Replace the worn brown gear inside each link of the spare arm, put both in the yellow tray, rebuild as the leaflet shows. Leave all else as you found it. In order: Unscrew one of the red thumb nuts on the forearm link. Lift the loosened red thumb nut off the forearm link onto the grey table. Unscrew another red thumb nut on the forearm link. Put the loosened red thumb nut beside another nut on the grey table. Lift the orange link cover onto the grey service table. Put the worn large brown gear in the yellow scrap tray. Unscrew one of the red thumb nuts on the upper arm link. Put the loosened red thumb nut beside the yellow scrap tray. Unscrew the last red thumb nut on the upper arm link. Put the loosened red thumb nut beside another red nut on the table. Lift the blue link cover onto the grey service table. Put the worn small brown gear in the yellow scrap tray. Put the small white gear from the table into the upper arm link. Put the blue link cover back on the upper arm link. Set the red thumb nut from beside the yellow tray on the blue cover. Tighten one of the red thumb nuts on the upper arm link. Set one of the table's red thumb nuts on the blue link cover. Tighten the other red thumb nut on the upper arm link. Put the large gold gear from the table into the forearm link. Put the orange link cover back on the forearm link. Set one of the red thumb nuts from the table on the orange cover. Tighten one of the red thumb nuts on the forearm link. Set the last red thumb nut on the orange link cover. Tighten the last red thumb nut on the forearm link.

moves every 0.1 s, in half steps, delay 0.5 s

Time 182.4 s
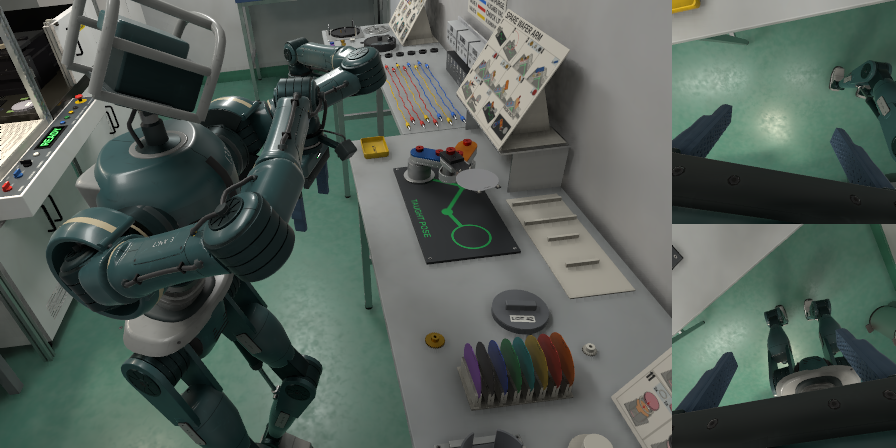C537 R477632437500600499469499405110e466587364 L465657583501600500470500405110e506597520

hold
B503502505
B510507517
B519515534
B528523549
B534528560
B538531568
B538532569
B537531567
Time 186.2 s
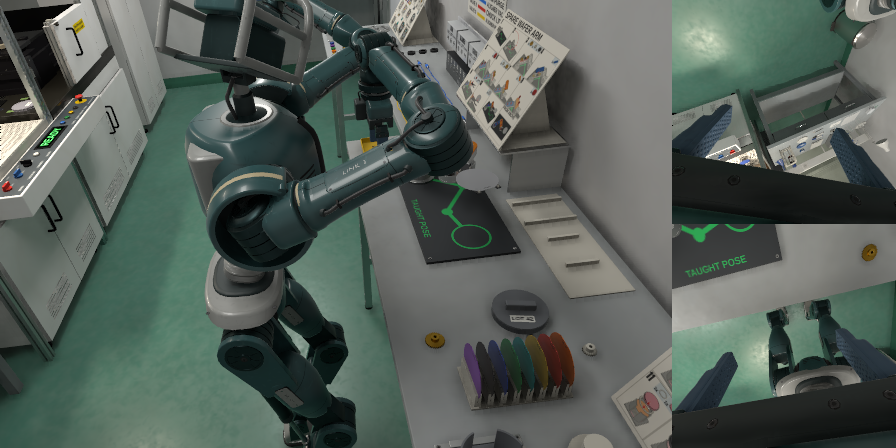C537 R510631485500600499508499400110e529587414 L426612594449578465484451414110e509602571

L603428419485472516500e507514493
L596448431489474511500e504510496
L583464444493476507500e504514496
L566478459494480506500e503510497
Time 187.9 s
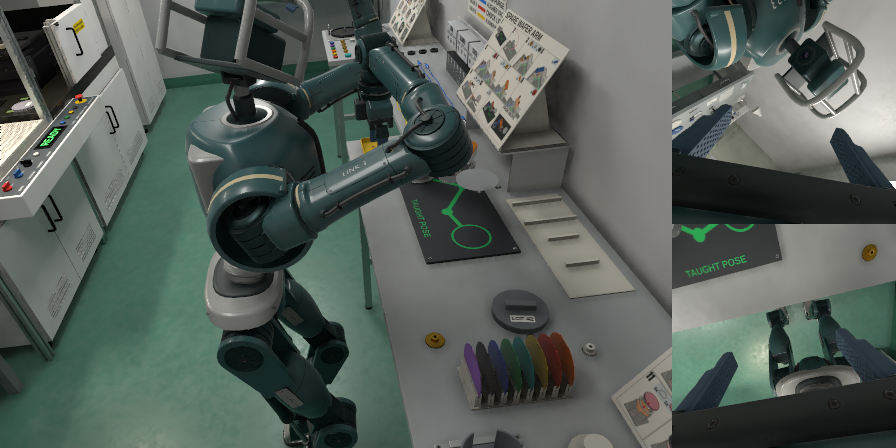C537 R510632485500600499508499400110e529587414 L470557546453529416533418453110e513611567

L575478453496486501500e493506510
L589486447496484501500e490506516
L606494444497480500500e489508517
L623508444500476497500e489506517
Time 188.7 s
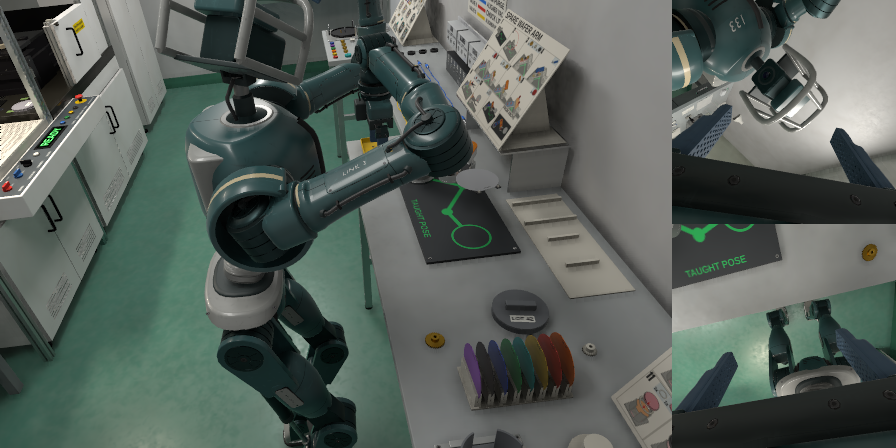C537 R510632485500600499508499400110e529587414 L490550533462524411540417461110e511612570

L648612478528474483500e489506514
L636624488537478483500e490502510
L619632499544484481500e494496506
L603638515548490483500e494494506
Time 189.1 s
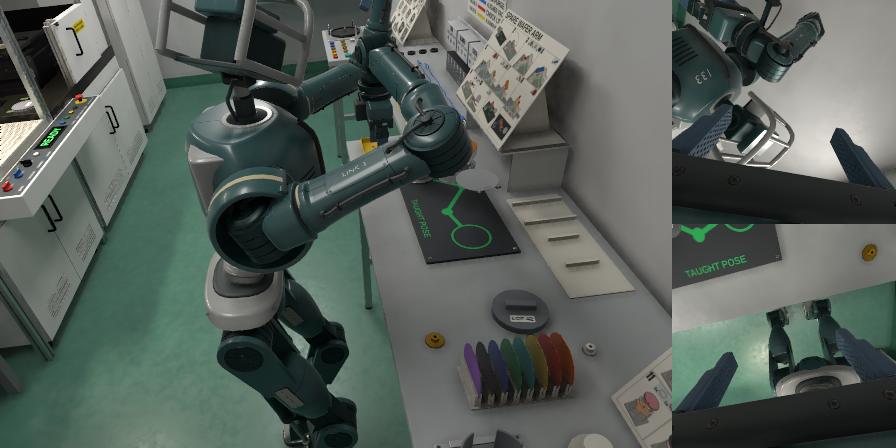C537 R510632485500600499508499400110e529587414 L518555522480527406543416466110e509613572

L591642530551496483500e494492506
L580642548554500485500e497492503
L564636560554504488500e497492503
L549630573552506493500e494496506
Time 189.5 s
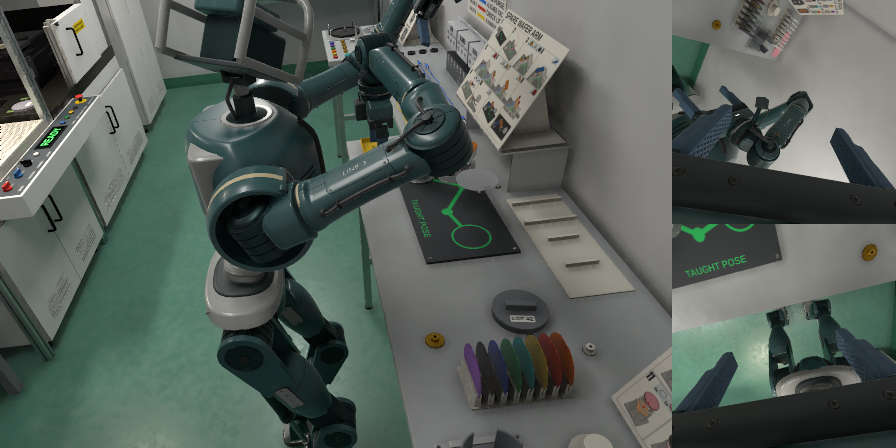C537 R510632485500600499508499400110e529587414 L549578517500546411541419458110e507614575

L536620583549510495500e494496506
L526606588547512498500e496496504
L516594586547512501500e497496503
L508580583542512503500e496496504
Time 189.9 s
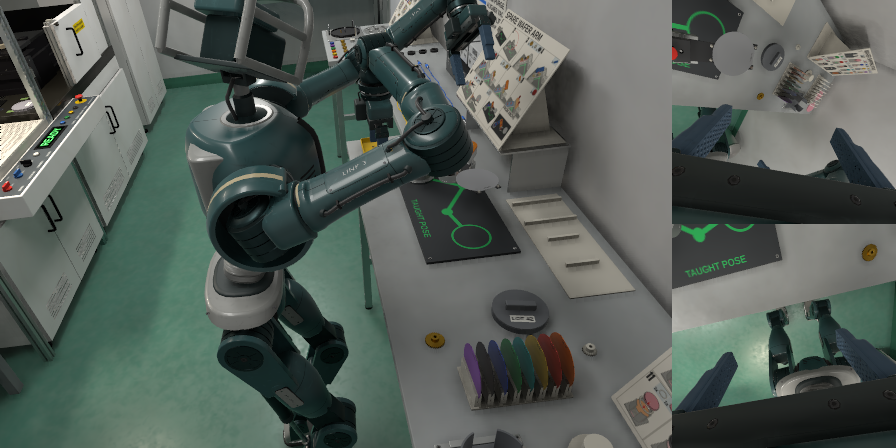C537 R510632485500600499508499400110e529587414 L569607523510574434533435432110e507613576

L501566579535514504500e494494506
L498554571530512507500e494496503
L496542561525510505500e497498503
L496530547520508506500e500500500
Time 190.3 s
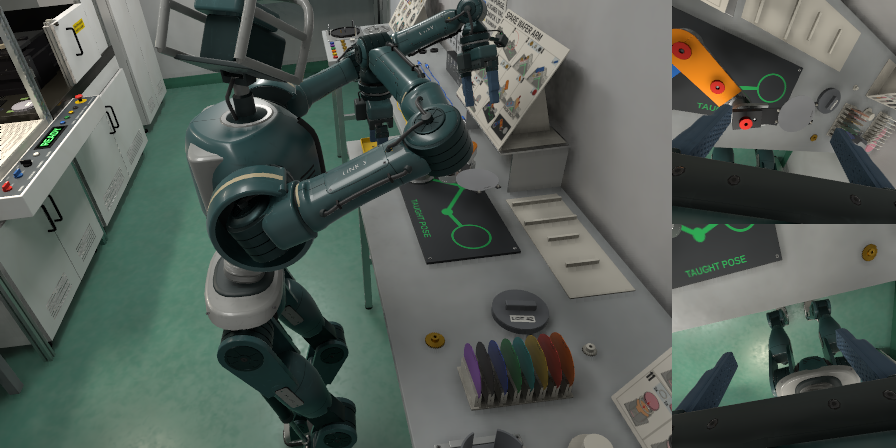C537 R510632485500600499508499400110e529587414 L577630537509591460527459413110e506612577

L496520533513506504500e499500501
L497510517507502501500
L499504507
hold
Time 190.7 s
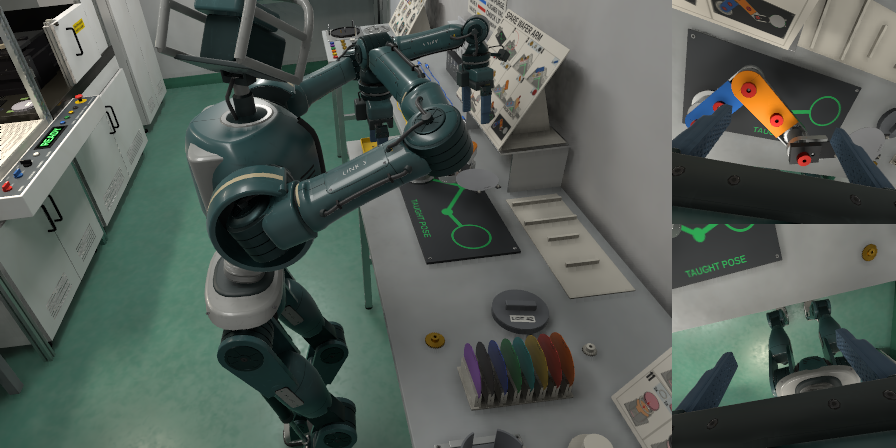C537 R510632485500600499508499400110e529587414 L578648557503599489518489402110e505612578

hold
hold
hold
hold
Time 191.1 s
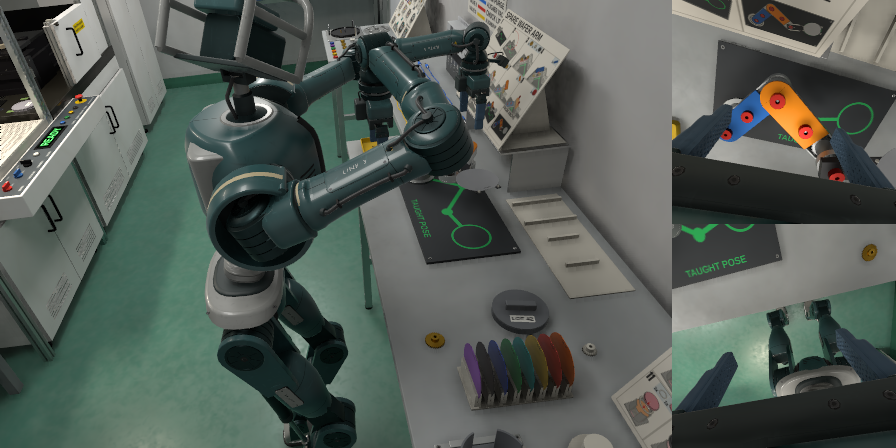C537 R510632485500600499508499400110e529587414 L577652564500600500513500401110e504612578

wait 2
L499518501500506500460
L499540504501510501460
L497566509501514501460
L499580510500516500460
L499572507500510500460
L499550501500504500460
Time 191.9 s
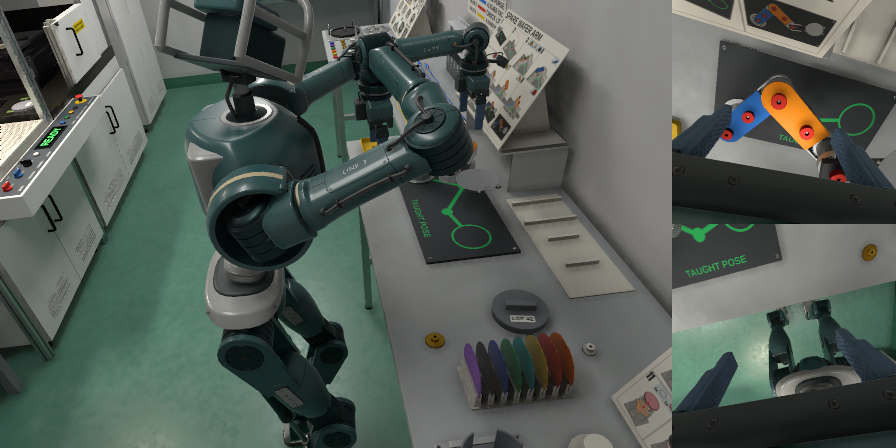C537 R510632485500600499508499400110e529587414 L577653564500600500514500401110e504612578

L499526499500500500461
hold
hold
L500500500500500500466
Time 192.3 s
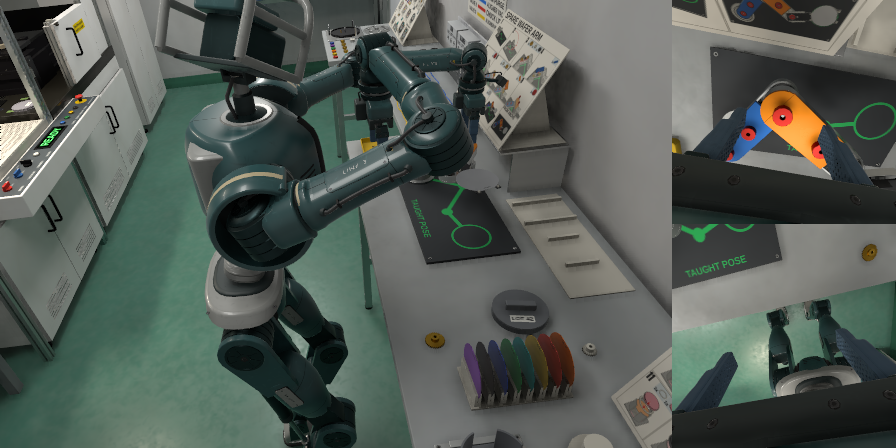C537 R510632485500600499508499400110e529587414 L577667566499600500503500400076e503617580

hold
hold
L500500500
L500500500500494500500
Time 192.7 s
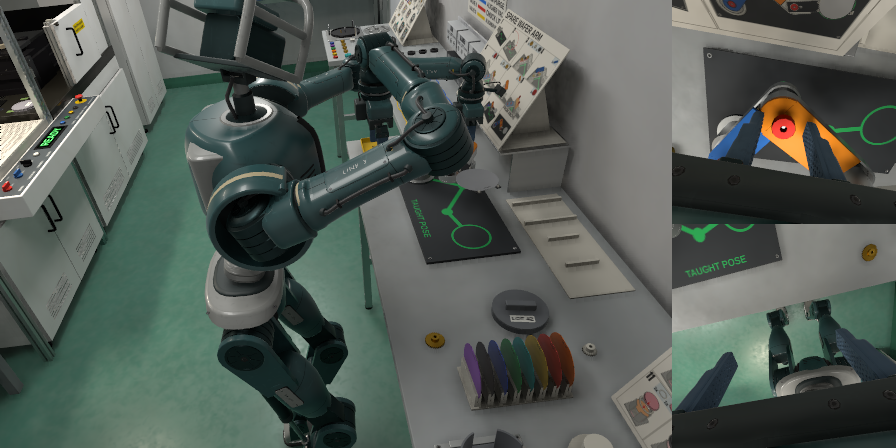C537 R510632485500600499508499400110e529587414 L577672566500600500503500400040e503620580

L500500500500456500500
L500500500500412500500
L500500500500392500500
L500500500500390500500
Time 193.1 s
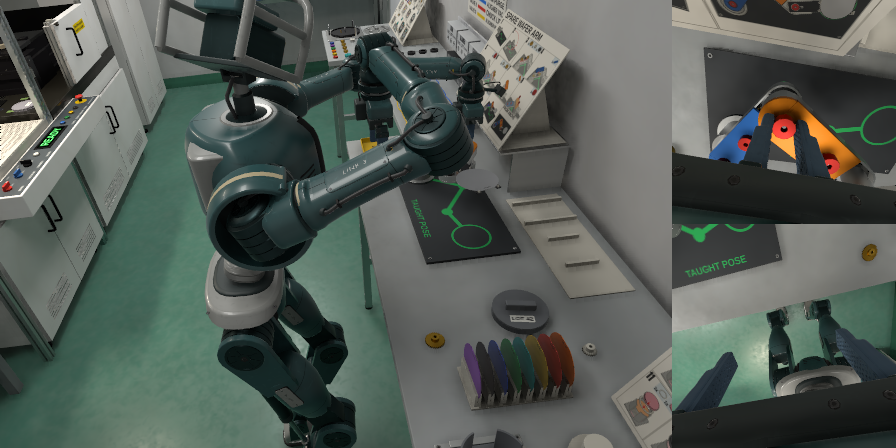C537 R510632485500600499508499400110e529587414 L577672566500600500503500400024e503620580

L500500500500390500500
L500500500499388501500
L500500500499390501500
L499500501500390500500
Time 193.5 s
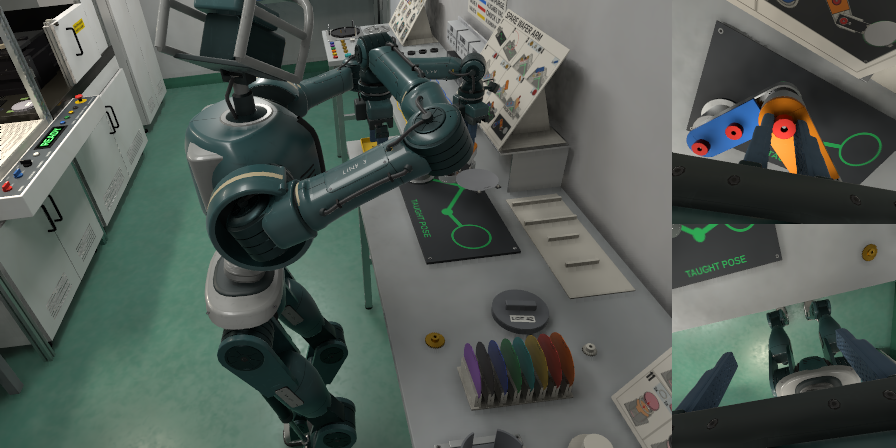C537 R510632485500600499508499400110e529587414 L577672566500600500544500410024e503620580

L499500501501388501500e503492500
L499500501500388503500
L499500501500388503500
L499500501500388503500
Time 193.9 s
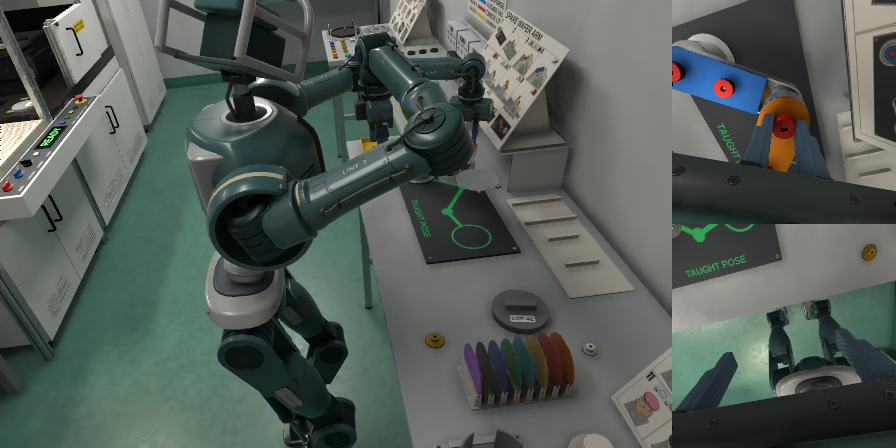C537 R510632485500600499508499400110e529587414 L577672566500600500595500469024e503621580

L499500501499388501500
L497500500499390501500
L497500500499388501500
L497500500499388501500
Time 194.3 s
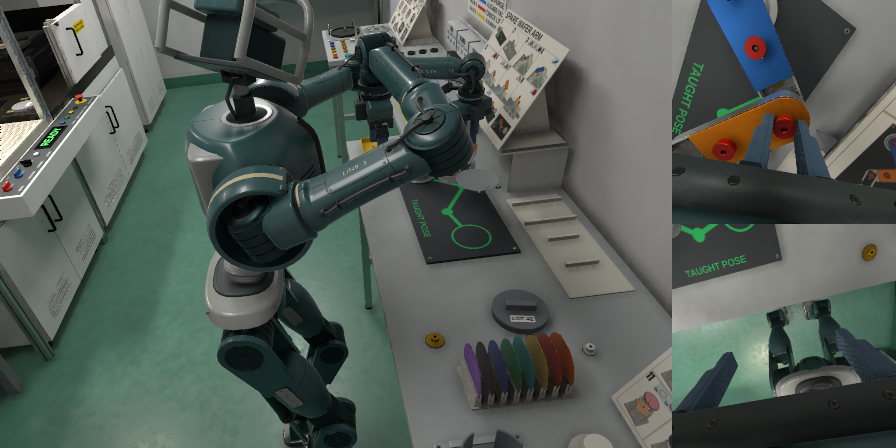C537 R510632485500600499508499400110e529587414 L577672566500600500592500539024e503620580

L497500500499390501500
L497500500497390503500
L497500500497390503500
L497500500499388501500
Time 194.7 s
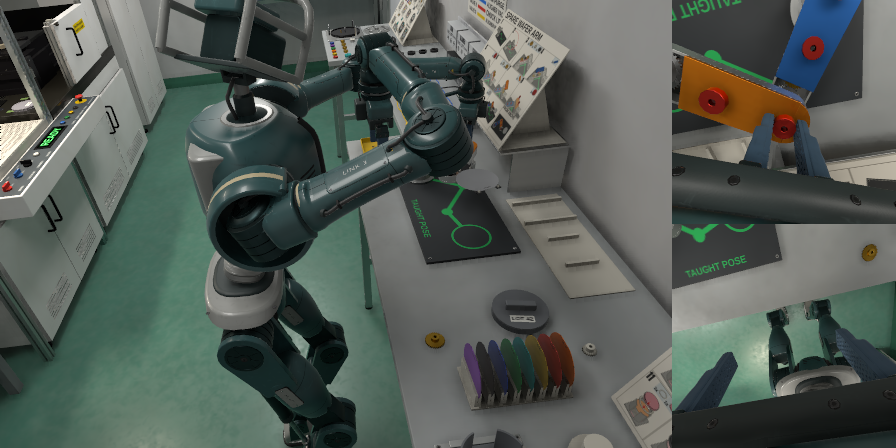C537 R511632485500600499508499400110e529587414 L577672566501600501524499597024e503620580

L499500499499388501500
L499500499499390501500
L499500499499390501500e499492501
L499500499499388501500
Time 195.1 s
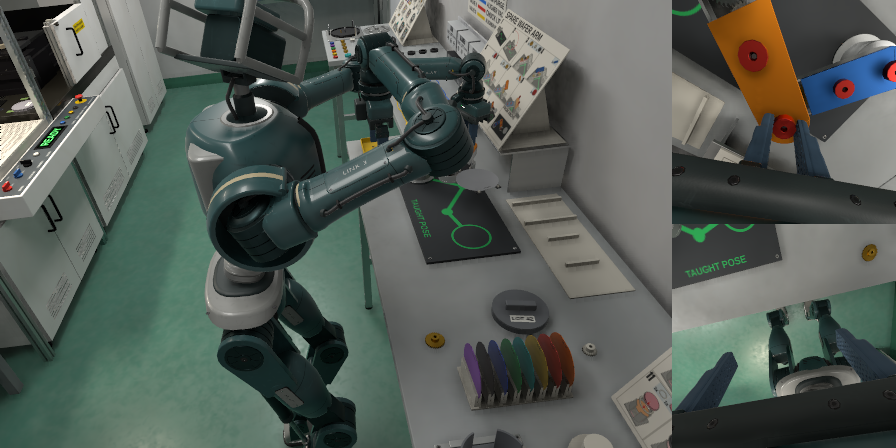C537 R511632485500600499508499400110e529587414 L577672566500600500446500584024e503621580

L499500499500388503500
L499500499500388503500
L499500499499390501500
L499500499499398501510
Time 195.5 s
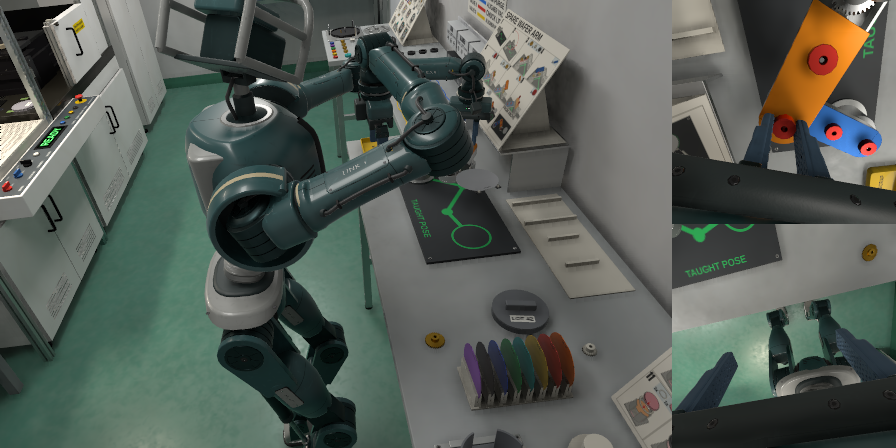C537 R510632485500600499508499400110e529587414 L577672566500600500402500518024e503621580

L500500500499434501507
L500500500499474501500
hold
L500500500500508500500
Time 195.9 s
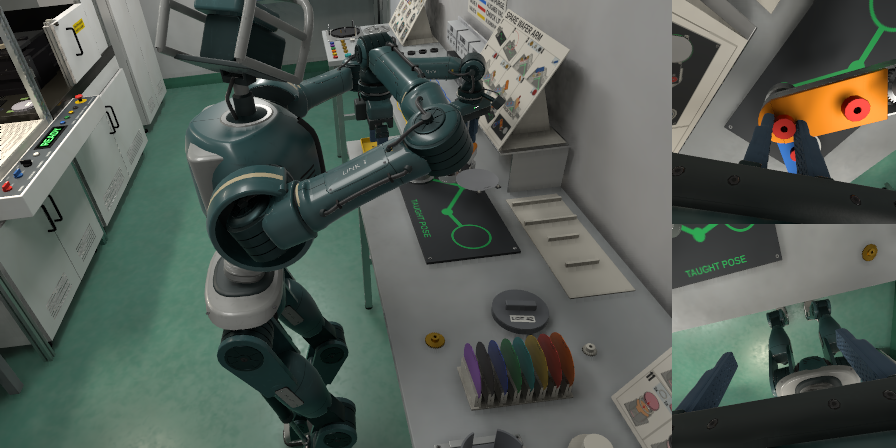C537 R510632485500600499508499400110e529587414 L577672566500600501420501440024e503620580

L500498500500546500500
L500498500500586500500
L501500499499606499500
L500500500499612499500
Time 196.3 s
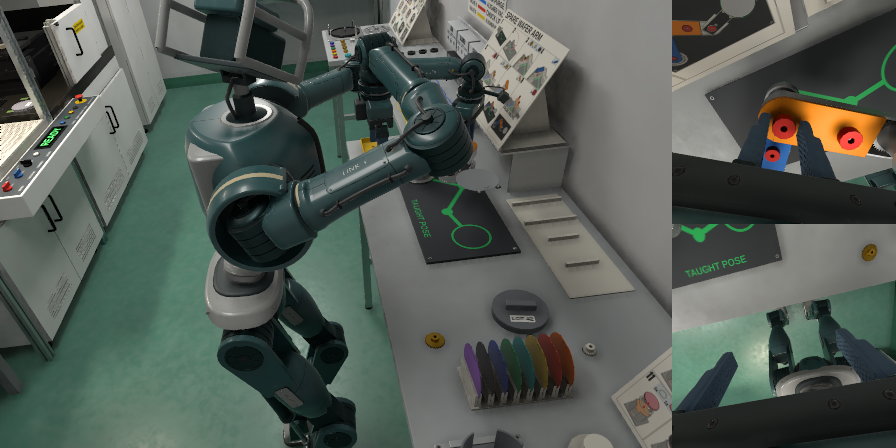C537 R510632485500600499508499400110e529587414 L577672566500600500449500414031e503621580

L500500500501612499500
L500500500501612499500
L500500500500612500500
L500500500499610499500
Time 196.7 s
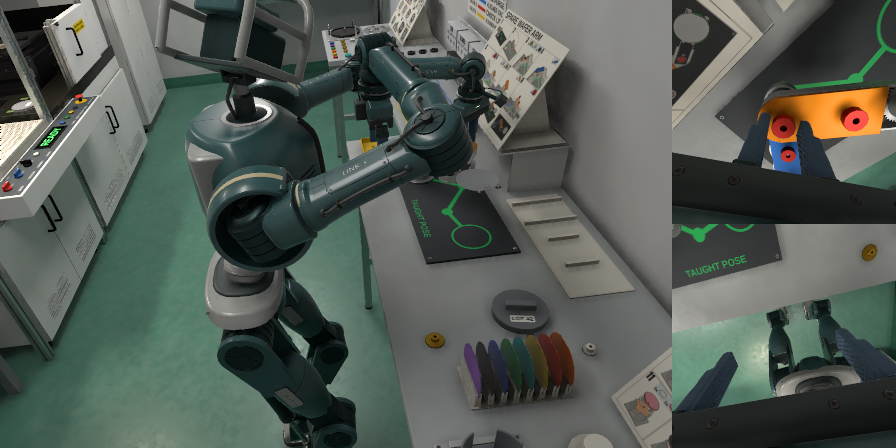C537 R510632485500600499508499400110e529587414 L577672566499600500418500442031e503620580

L500500500499612499500
L500500500501612499500
L500500500501610499500
L500500500500610500500
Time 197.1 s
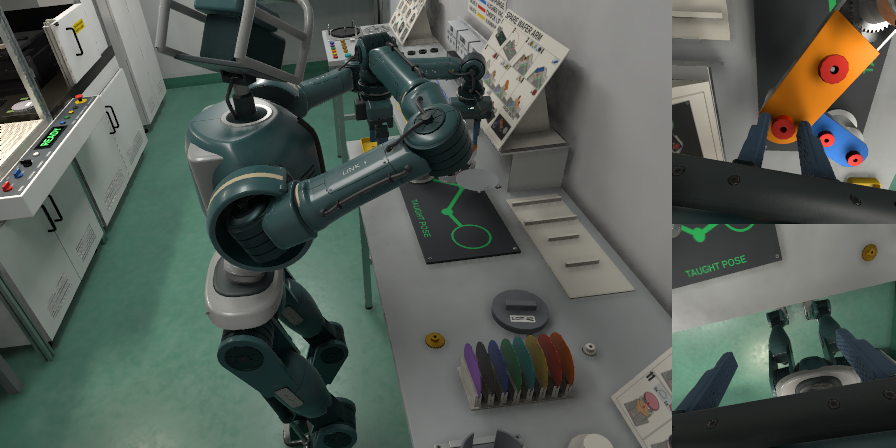C537 R510632485500600499508499400110e529587414 L577672566500600500402500520031e503621580

L500500500500612500500
L500500500499610499500
L500500500499612499500
L500500500500612500500
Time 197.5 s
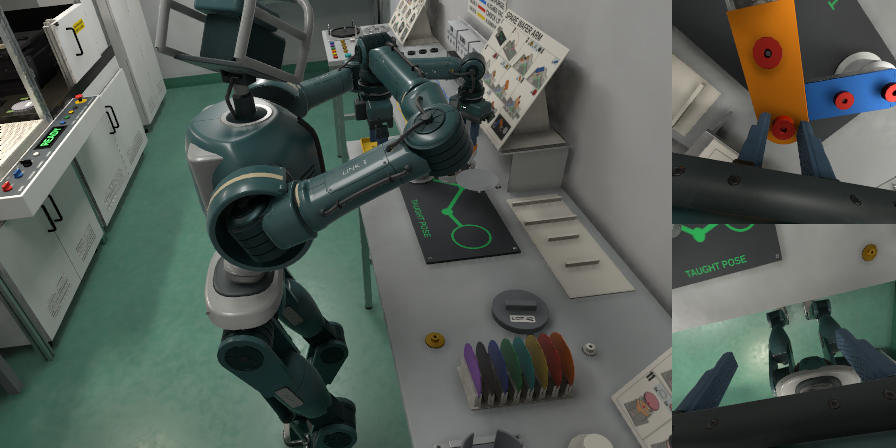C537 R510632485500600499508499400110e529587414 L577672566500600500448500585031e503621580

L500500500501612499500
L501500501499612499500e499492501
L501500501499612499500
L500500500500612500500
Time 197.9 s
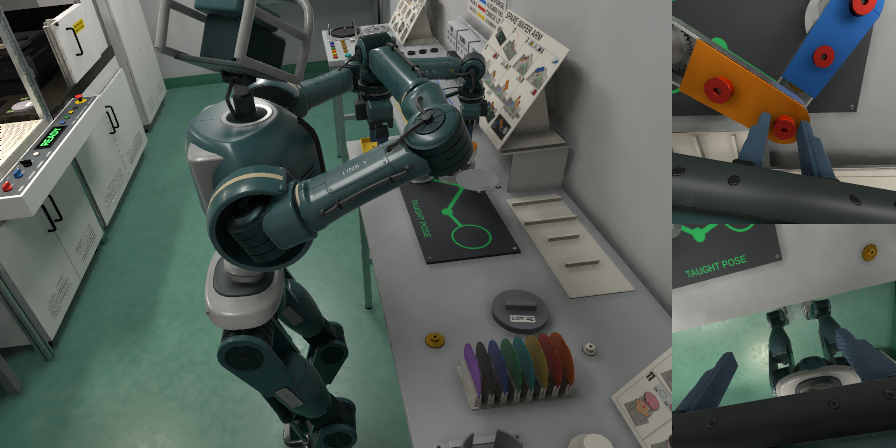C537 R510632485500600499508499400110e529587414 L577672566500600500526500597031e503621580

L499502499500610500500
L500500500500610500500
L500500500500612500500
L500500500500610497500
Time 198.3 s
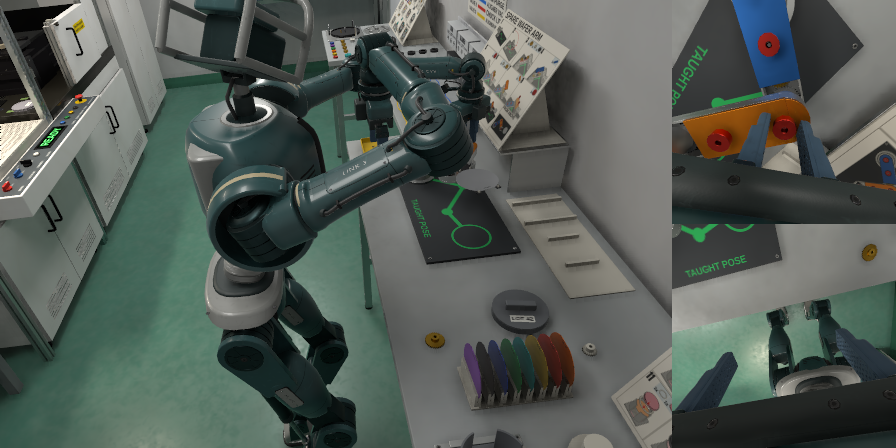C537 R510632485500600499508499400110e529587414 L577672566500600500589500546031e503620580

L500500500499612499500
L500500500500612500500
L500500500500612500500
L500500500501602499500
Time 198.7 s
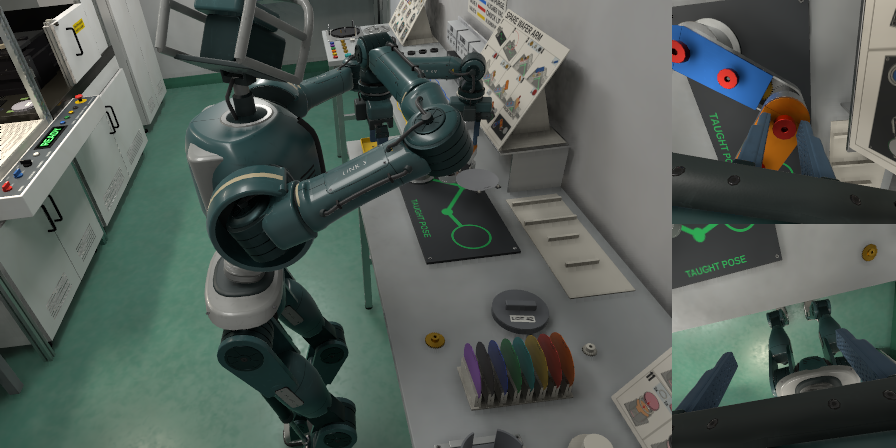C537 R510632485500600499508499400110e529587414 L577672566499600500595501468031e503620580

L500500500500566500500
L500500500500526500500
hold
hold
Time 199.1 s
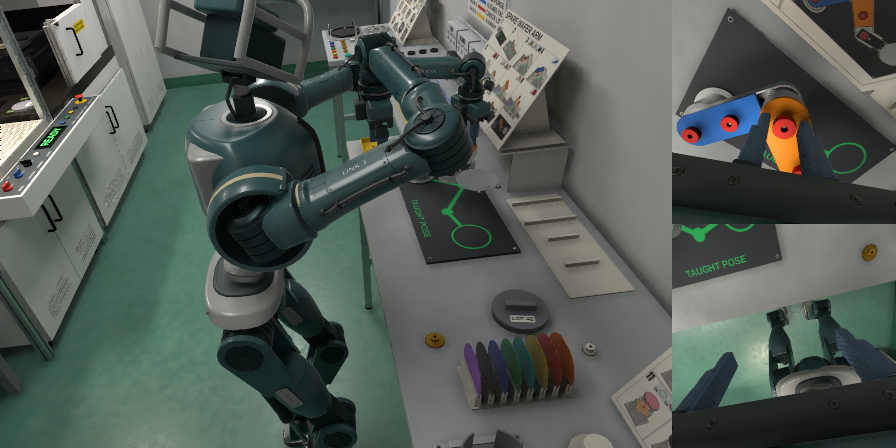C537 R510632485500600499508499400110e529587414 L577672566500600500540500409031e503620580

L500500500500500500479
hold
hold
hold
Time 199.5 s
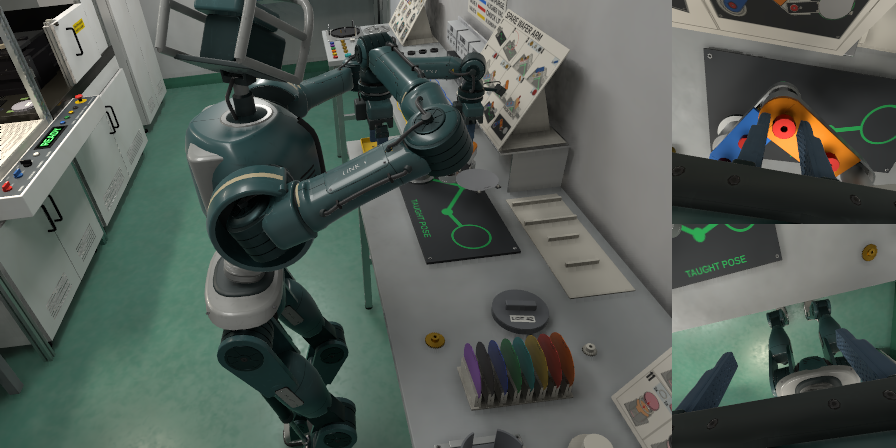C537 R510632485500600499508499400110e529587414 L577672566500600500502500400031e503620580

L500500500500492500500
L500500500500454500500
L500500500500412500500
L500500500500394500500
L500500500499390501500
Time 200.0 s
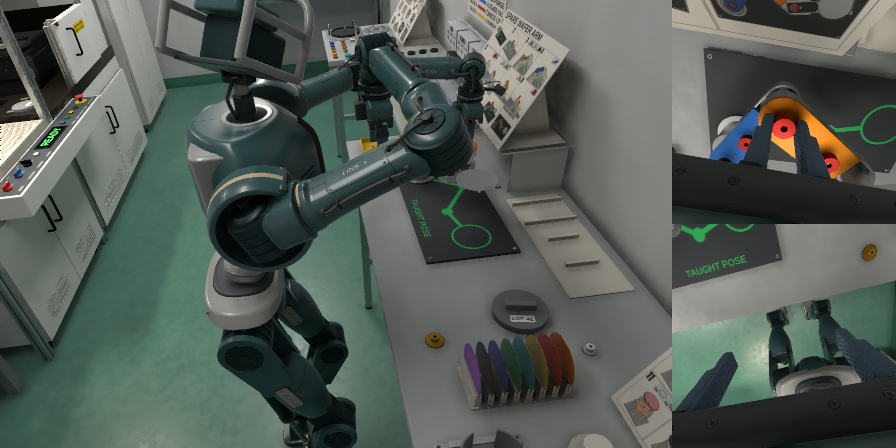C537 R510632485500600499508499400110e529587414 L577672566500600500502500400024e503620580

L500500500499388501500e503492500
L500500500500388503500
L500500500501388501500
L499500501501388501500
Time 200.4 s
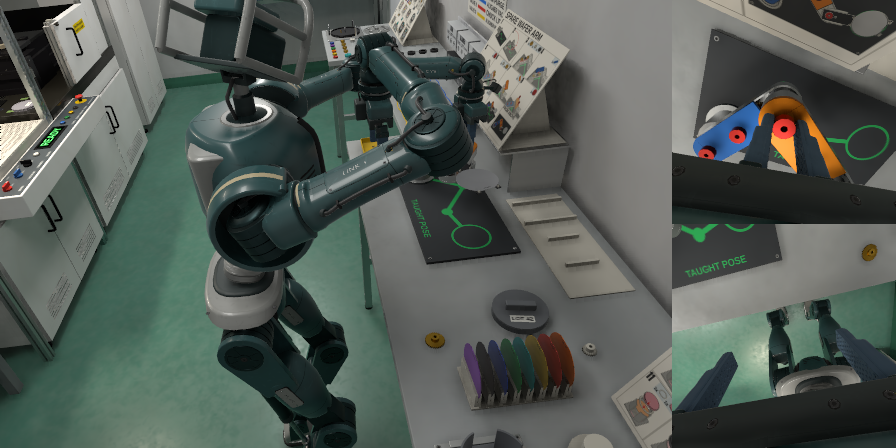C537 R510632485500600499508499400110e529587414 L577672566500600500534500406024e503620580

L499500501501388501500
L499500501499388501500
L499500501499388501500
L499500501500388503500
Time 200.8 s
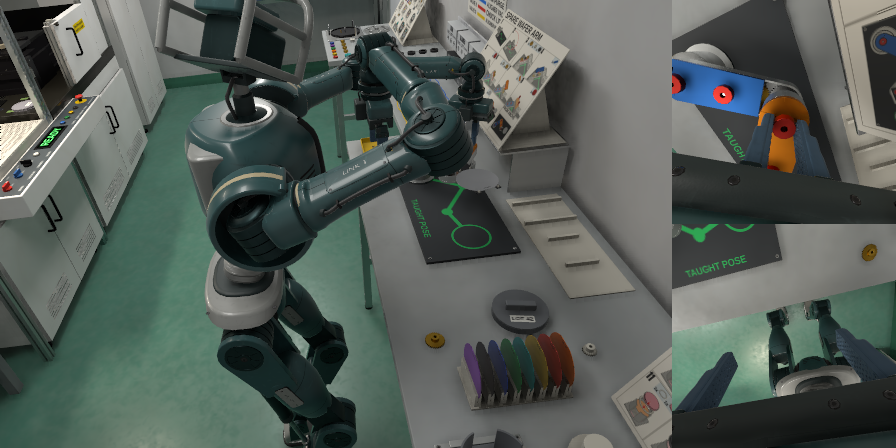C537 R510632485500600499508499400110e529587414 L577672566500600500592500460024e503619580

L499500501500388503500
L499500501500388503500
L497500500500390503500
L497500500499388501500
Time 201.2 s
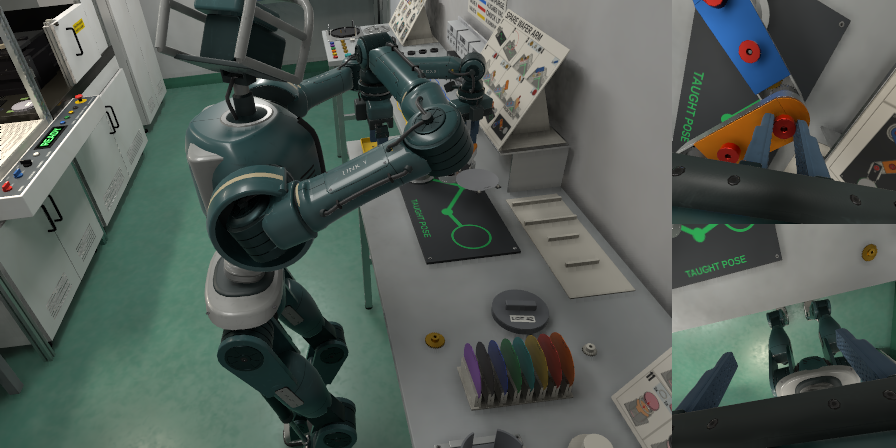C537 R510632485500600499508499400110e529587414 L577672566500600500592500540024e503620580

L497500500499388501500
L497500500499388501500
L497500500499390501500
L499500499499388501500
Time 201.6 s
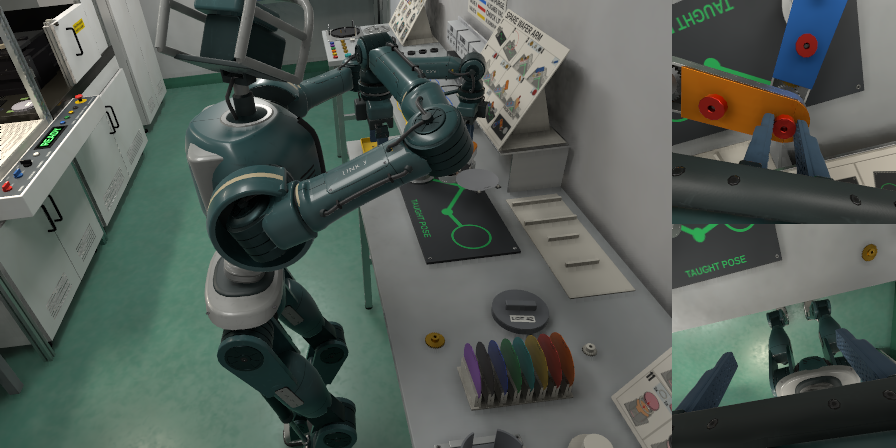C537 R510632485500600499508499400110e529587414 L577672566500600500543499590024e503620580

L499500499499386501500e500494500
L499500499499386501500
L499500499499388501500
L499500499499390501500
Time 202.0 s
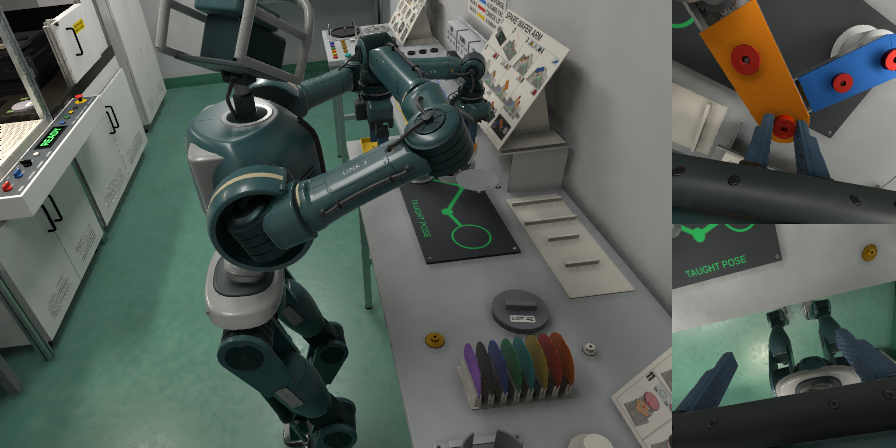C537 R511632485500600499508499400110e529587414 L577672566501600501455500589024e503621580

L499500499499388501500
L499500499499390501500
L499500499499390501500
L500500500499396501510
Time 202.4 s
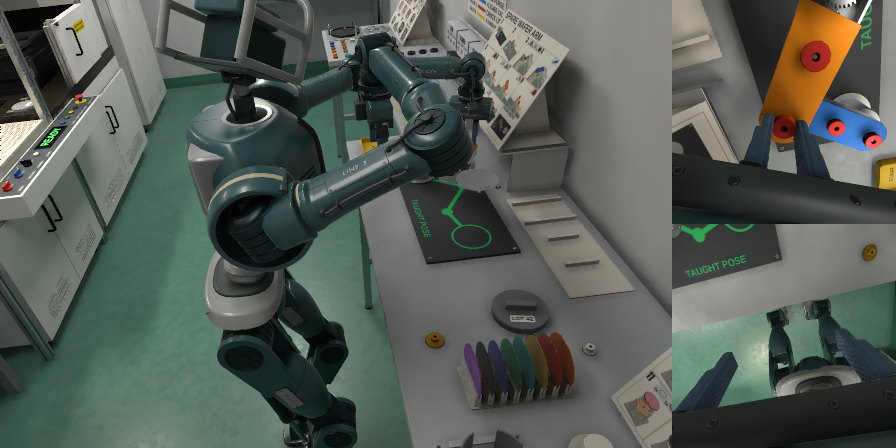C537 R510632485500600499508499400110e529587414 L577672566500600501404500527024e503620580

L500500500499432501507
hold
hold
L500500500500508500500
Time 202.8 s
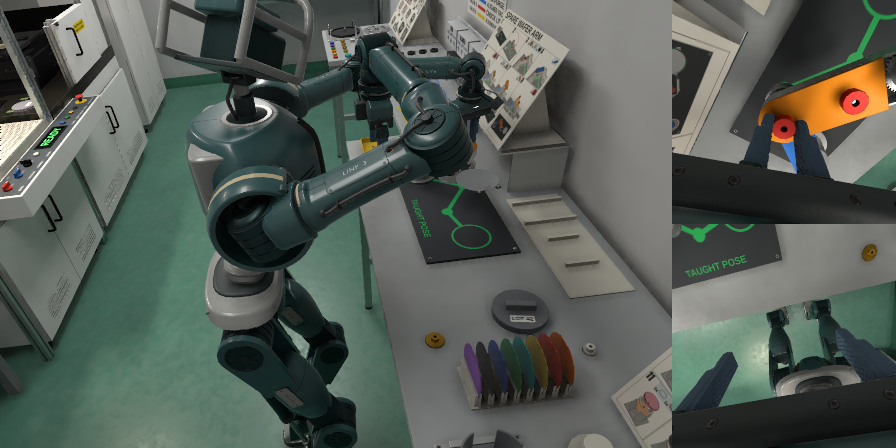C537 R510632485500600499508499400110e529587414 L577672566500600501414501448024e503621580

L500500500500544500500
L500500500499586499500
L500500500499608499500
L500500500501612499500
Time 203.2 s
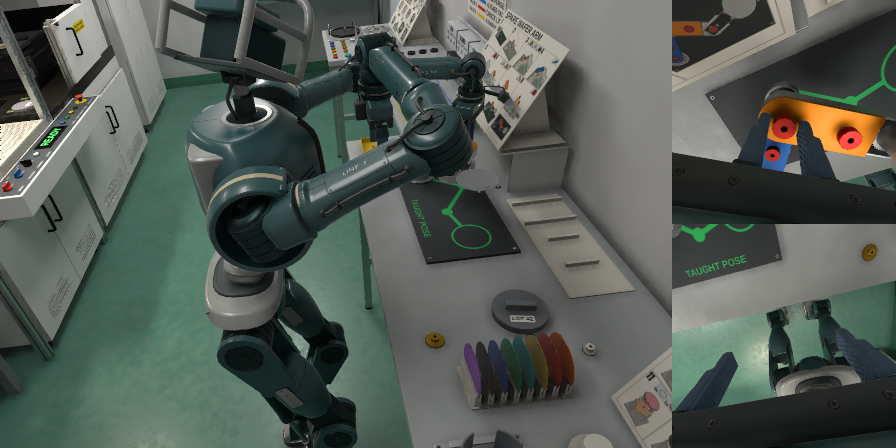C537 R510632485500600499508499400110e529587414 L577672566500600500449500414031e503621580

L500500500501610499500
L500500500500612500500
L500500500500612500500
L500500500499612499500
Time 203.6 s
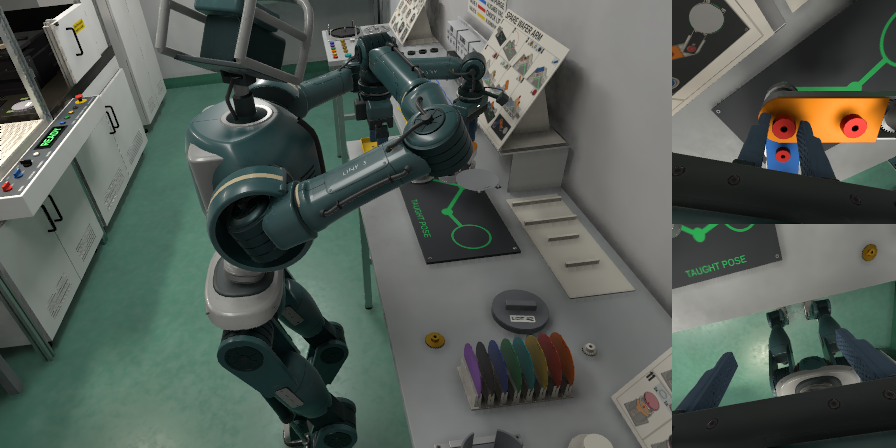C537 R510632485500600499508499400110e529587414 L577672566500600500425500433031e503621580

L500500500499610499500e497490503
L500500500500610500500
L500498500501610499500
L500500500500610497500
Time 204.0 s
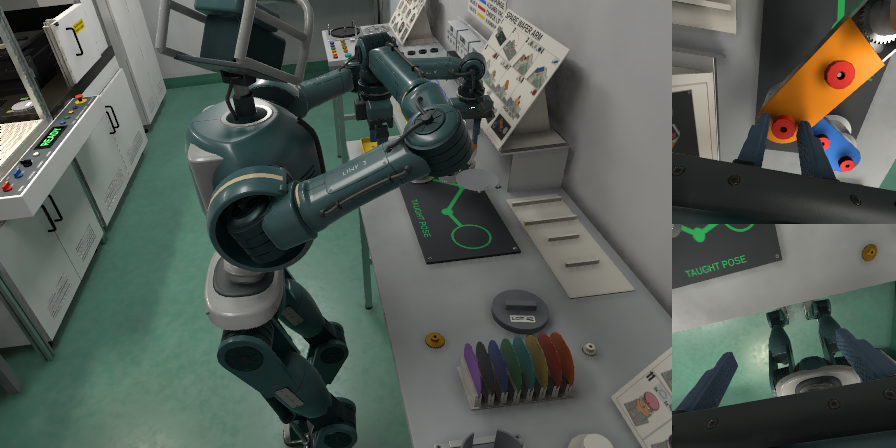C537 R510632485500600499508499400110e529587414 L577672566500600500400500509031e503621580

L500500500499610499500
L500500500500612500500
L500500500500612500500
L500500500500610500500
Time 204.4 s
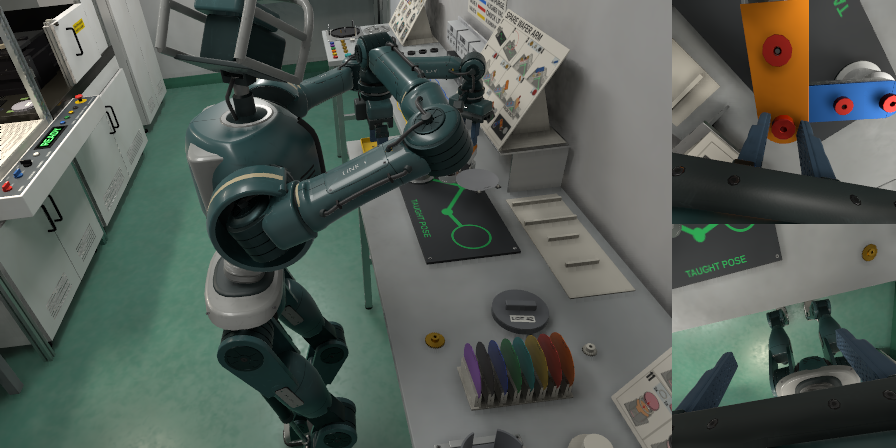C537 R510632485500600499508499400110e529587414 L577672566500600500439500579031e503620580

L500500500500612500500
L500500500499610499500
L500500500499610499500
L500500500500610497500
